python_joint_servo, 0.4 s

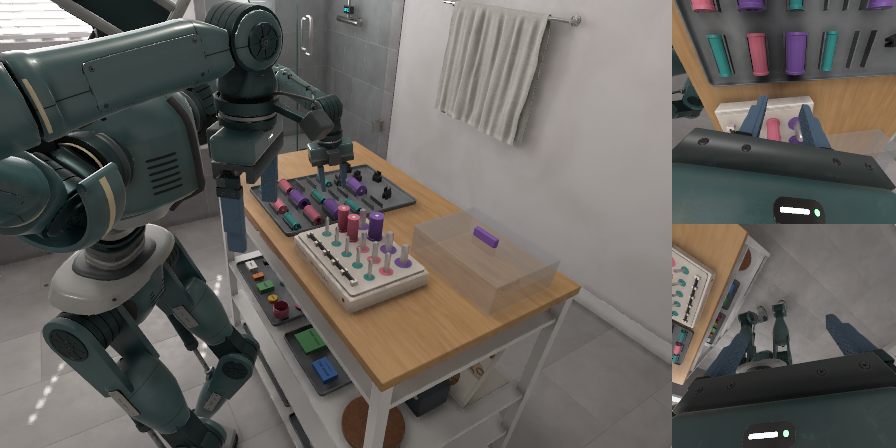R joints 147 52 -115 112 -51 98 -124, 349 -227 379, 0 0 -100, 0 -100 0, 110. L joints 114 85 -121 128 81 -80 158, 352 358 133, 11 4 -99, 90 42 12, 45. Torso joints 410. Base. Camera 518 -667 662, -12 84 -53, 98 18 5
right.servo_j([2.564, 0.907, -2.009, 1.962, -0.897, 1.712, -2.173])
right.gripper.move(0.110)
left.servo_j([1.997, 1.475, -2.111, 2.229, 1.422, -1.405, 2.765])
left.gripper.move(0.045)
torso.move(0.410)
base.move(0.000, 0.000, 0.000)

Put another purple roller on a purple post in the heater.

right.servo_j([2.567, 0.905, -2.008, 1.957, -0.895, 1.717, -2.174])
left.servo_j([2.012, 2.042, -2.094, 2.236, 1.502, -1.310, 2.333])
torso.move(0.408)
